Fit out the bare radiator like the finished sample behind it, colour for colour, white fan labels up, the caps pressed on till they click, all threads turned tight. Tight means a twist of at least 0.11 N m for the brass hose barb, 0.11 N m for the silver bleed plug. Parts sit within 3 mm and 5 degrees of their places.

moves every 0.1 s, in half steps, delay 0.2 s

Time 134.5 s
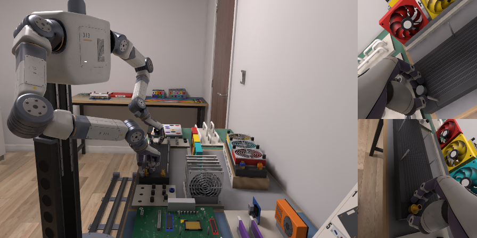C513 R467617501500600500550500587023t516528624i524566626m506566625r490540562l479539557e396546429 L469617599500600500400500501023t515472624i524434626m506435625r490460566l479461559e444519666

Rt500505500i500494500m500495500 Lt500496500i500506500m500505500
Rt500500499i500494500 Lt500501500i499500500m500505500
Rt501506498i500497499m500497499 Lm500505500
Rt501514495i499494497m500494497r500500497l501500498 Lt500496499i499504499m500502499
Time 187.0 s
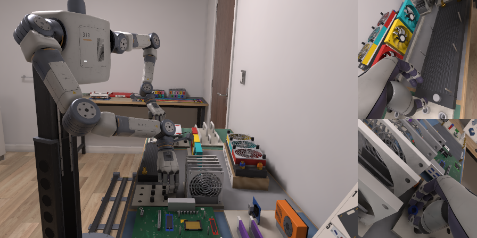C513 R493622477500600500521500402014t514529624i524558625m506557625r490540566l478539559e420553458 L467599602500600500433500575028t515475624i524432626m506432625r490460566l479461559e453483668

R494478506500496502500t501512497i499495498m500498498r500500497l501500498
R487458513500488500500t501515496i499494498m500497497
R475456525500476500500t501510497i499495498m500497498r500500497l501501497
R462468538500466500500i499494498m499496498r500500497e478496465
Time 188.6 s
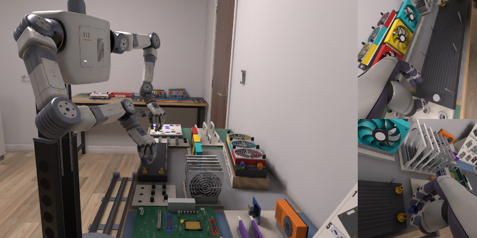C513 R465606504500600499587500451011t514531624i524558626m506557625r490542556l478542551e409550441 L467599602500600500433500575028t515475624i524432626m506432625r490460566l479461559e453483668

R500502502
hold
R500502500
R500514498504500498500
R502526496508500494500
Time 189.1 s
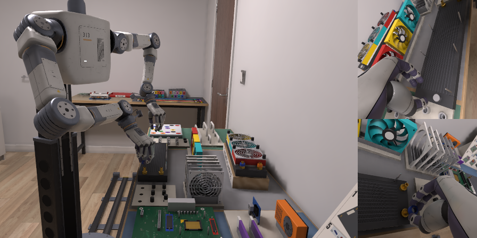C513 R464607505500600500588500453011t514531624i524558626m506557625r490542556l478542551e409550441 L467599602500600500433500575028t515475624i524432626m506432625r490460566l479461559e453483668

R502526496
R500516498
R500508500
hold
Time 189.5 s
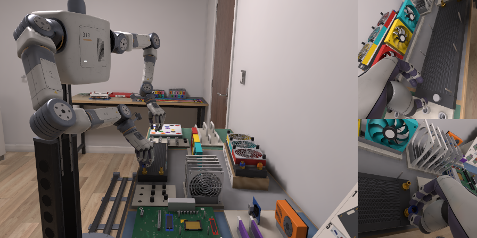C513 R465611505503600503588499453011t514531624i524558626m506557625r490542556l478542551e406551440 L467599602500600500433500575028t515475624i524432626m506432625r490460566l479461559e453483668

hold
R500500500t500508498i499494498m500497499r500501500
hold
R500506500e504496498
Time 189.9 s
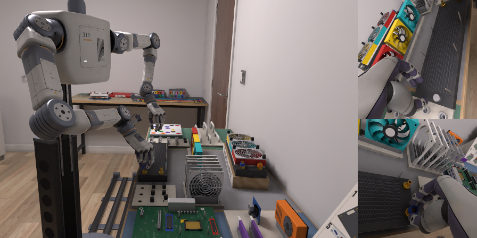C513 R465612505503600503588499453011t514531624i524558626m506557625r490542556l478542551e406551440 L467599602500600500433500575028t515475624i524432626m506432625r490460566l479461559e453483668

R500514500t501509498
R500516500
R500516500
hold
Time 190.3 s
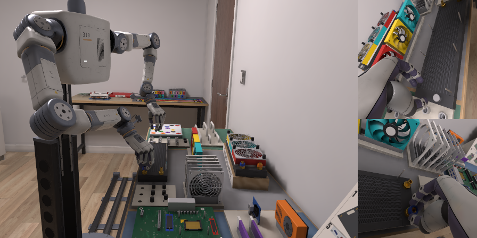C513 R465614505503600503588499453012t513531624i524558625m506557625r490543556l478542551e406551440 L467599602500600500433500575028t515475624i524432626m506432625r490460566l479461559e453483668

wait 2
Rt501507499i499496499m500497499
R500500500t500502500i500499500m500499500
R500498500t500499500i500501500m500501500
R500494500t500497500i500503500m500503500
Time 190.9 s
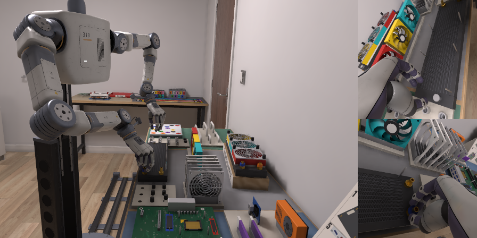C513 R465615505503600503588499453012t513530624i524558626m506557625r490543556l478542551e406551441 L467599602500600500433500575028t515475624i524432626m506432625r490460566l479461559e453483668

R500472500t500495500i500505500m500505500
R500446500t501493500i500509500m500511500r500498503l501498502
R500434500t501498500m500508500r500499503l500499503e513482485
R500438500t501500500r500498507l501498506e517482487
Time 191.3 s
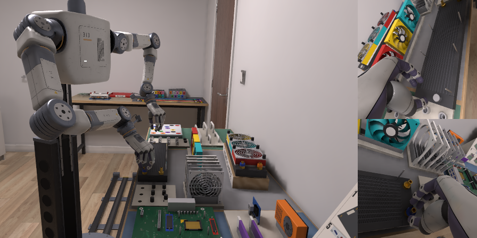C513 R465609505503600503588499453024t513525625i524564626m506564625r490542557l478541552e406550439 L467599602500600500433500575028t515475624i524432626m506432625r490460566l479461559e453483668

R500460500r500500504
Rt501501500r500500504l500500503
Rr500500502l500500502
Rr500500502
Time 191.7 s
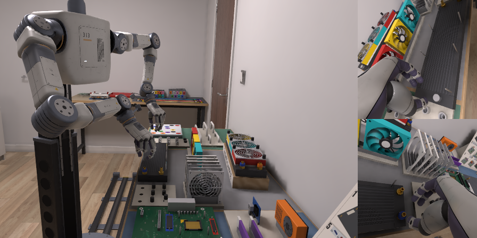C513 R465600505503600503588499453028t514525625i524569626m506568625r490541563l479539557e408548438 L467599602500600500433500575028t515475624i524432626m506432625r490460566l479461559e453483668

hold
Rt500496501i499505501m500496498r500499501
Rt500485502i497517502m499484486r500499501
Rt500472500i495528500m499475467
Rt500469498i495529497m500483462
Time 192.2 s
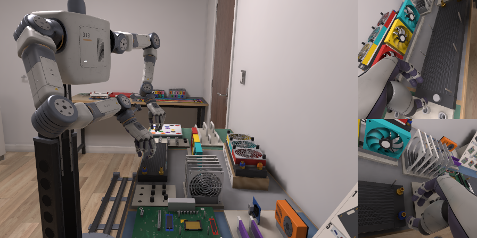C513 R465601505503600503588499453034t515520626i523576627m506561620r490540565l478539559e408548438 L467599602500600500433500575028t515475624i524432626m506432625r490460566l479461559e453483668

Rt500478497i494519496m501494468l500500501
hold
Rm500500492
Rl501500500
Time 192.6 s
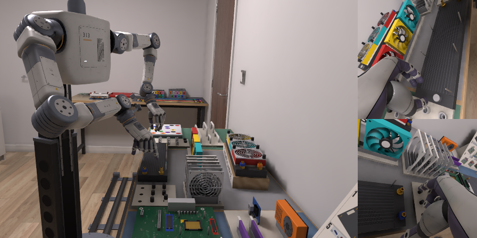C513 R465601505503600503588499453070t515489623i516605624m506544577r490540566l478539560e408548438 L467599602500600500433500575028t515475624i524432626m506432625r490460566l479461559e453483668

R504500496502502500500t500504501i499495501 Lt500501500i500499500m500499500
R517506475504516496500t500511501i499489501
R532512455504530494500t501515501i500486501
R540516444506536492500t500512500i500487500
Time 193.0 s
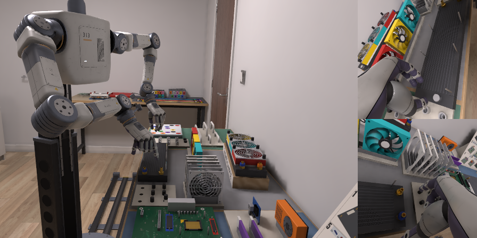C513 R466601503504600504586499449063t515494624i515599625m506544575r490540566l479539560e408548438 L467599602500600500433500575030t515476624i524431626m506431625r490460566l479461559e453483668

R540514442506536492500t500511500i500487500e492500496
R540514444506536492500t500513500i500487500e496500498
R542514444506538490500t500513500i500487500e498504504
R540516444506538492500t500511500i500489500e498506506
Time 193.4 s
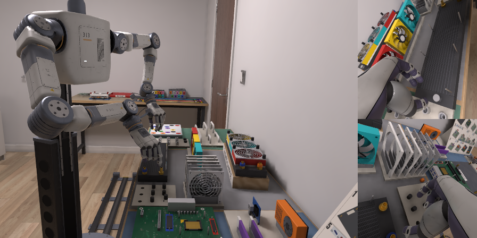C513 R475604491511599507569497428037t515510625i515581625m506544575r490540566l479539560e406549437 L467599602500600500433500575030t515476624i524431626m506431625r490460566l479461559e453483668

R540514444506536492500t500509500i500495500e502506508
R540514446506536492500t500502500i500497500e504506510
R540516444504536492500t500503500i500498500e507506512
R540514446504536492500t500502499i500495499m500500499e509506514
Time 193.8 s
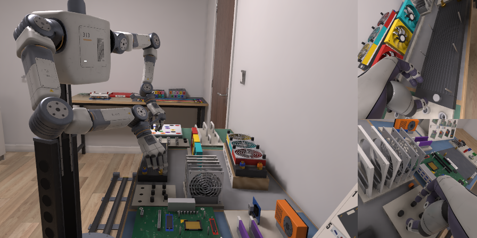C513 R484607479519598507547497412021t515522625i515572625m506543574r490540566l479539560e406550439 L467599602500600500433500575030t515476624i524431626m506431625r490460566l479461559e453483668

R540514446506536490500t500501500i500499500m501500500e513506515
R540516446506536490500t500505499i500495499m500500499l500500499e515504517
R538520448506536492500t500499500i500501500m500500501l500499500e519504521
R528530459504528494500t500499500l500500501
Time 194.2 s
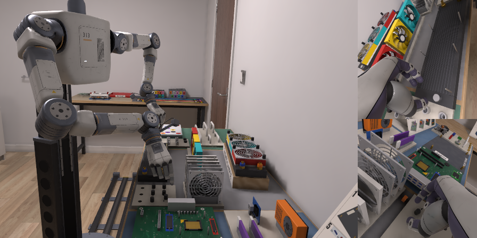C513 R493611467527596505522499402017t515524624i515569625m506543574r490540566l479539559e408551442 L467599602500600500433500575030t515476624i524431626m506431625r490460566l479461559e453483668

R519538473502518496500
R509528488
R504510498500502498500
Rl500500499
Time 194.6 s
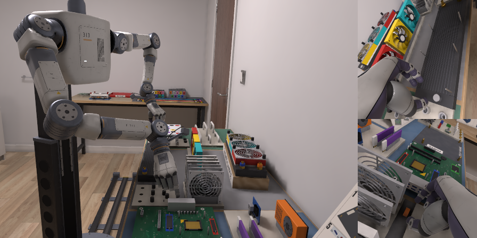C513 R498617461530595502507500400018t515523624i515570625m506543574r490540566l479539560e411553446 L467599602500600500433500575030t515476624i524431626m506431625r490460566l479461559e453483668

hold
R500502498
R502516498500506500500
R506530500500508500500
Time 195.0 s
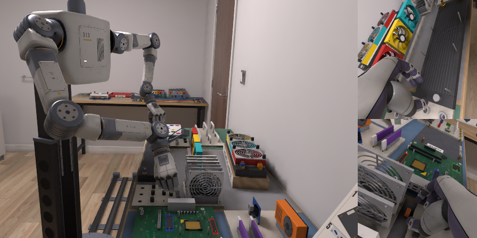C513 R498617461531595502507500400019t515523624i515570625m506543574r490540566l478539559e411553446 L467599602500600500433500575030t515476624i524431626m506431625r490460566l479461559e453483668

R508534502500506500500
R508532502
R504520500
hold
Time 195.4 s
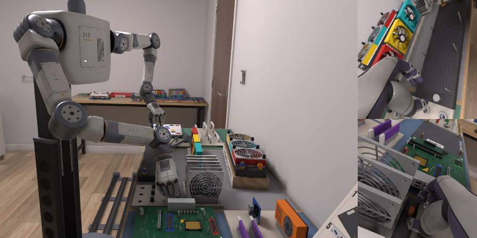C513 R500624461531595501502500400019t515523624i515570625m506543574r490540566l478539559e413554451 L467599602500600500433500575030t515476624i524431626m506431625r490460566l479461559e453483668

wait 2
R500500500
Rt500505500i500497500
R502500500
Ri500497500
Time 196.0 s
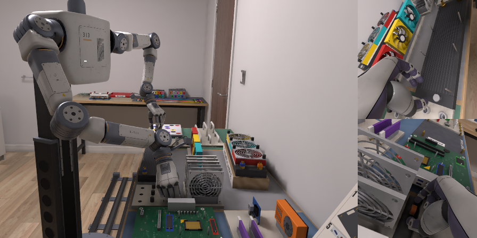C513 R500625461531595501502500400018t515523624i515570625m506543574r490540566l478539559e413555452 L467599602500600500433500575030t515476624i524431626m506431625r490460566l479461559e453483668

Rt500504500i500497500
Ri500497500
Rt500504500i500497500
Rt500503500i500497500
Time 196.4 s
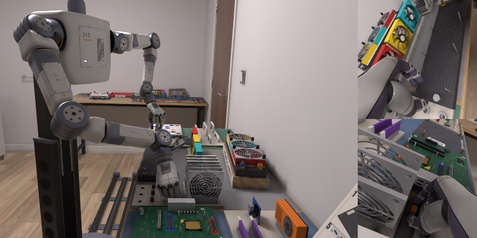C513 R500625461531595501502500400011t515529624i516567625m506543574r490540566l478539559e413554452 L467599602500600500433500575030t515476624i524431626m506431625r490460566l479461559e453483668

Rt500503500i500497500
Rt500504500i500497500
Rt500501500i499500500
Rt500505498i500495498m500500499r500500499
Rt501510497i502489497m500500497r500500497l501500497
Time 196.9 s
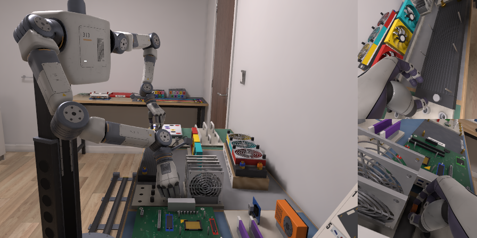C513 R500625461531595501502500400006t515533625i516564625m506543574r490540566l478539559e413554452 L467599602500600500433500575030t515476624i524431626m506431625r490460566l479461559e453483668

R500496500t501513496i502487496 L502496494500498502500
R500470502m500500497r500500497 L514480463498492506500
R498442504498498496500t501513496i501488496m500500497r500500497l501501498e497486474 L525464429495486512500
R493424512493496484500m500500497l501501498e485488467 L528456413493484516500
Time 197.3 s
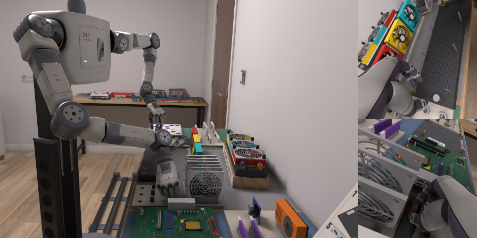C513 R500624461531595501502500400004t515534624i516562625m506543572r490540563l479539557e413554451 L468598601499600500432499574030t515476624i524431626m506431625r490460566l479461559e453483668

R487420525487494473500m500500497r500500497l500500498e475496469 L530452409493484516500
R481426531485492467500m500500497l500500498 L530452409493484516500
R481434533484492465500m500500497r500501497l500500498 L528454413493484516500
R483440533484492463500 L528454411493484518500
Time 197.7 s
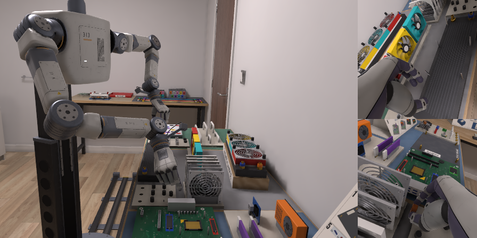C513 R498608464544590496505493400004t515534624i515562625m506544568r490540560l479540554e408553444 L474588582489599494425495565030t515476624i524431626m506431625r490460566l479461559e454492668

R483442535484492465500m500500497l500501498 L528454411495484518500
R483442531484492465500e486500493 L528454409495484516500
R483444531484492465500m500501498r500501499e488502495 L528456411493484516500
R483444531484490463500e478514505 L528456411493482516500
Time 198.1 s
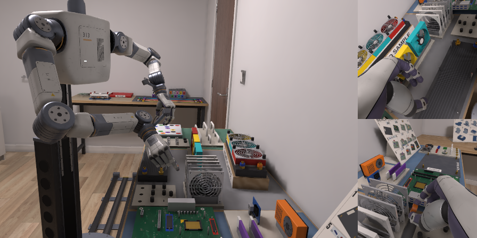C513 R495594471566575490508480402004t515534624i515562625m506544564r490541557l478541552e404554442 L480578563477597488418488557030t515476624i524431626m506431625r490460566l479461559e456515662

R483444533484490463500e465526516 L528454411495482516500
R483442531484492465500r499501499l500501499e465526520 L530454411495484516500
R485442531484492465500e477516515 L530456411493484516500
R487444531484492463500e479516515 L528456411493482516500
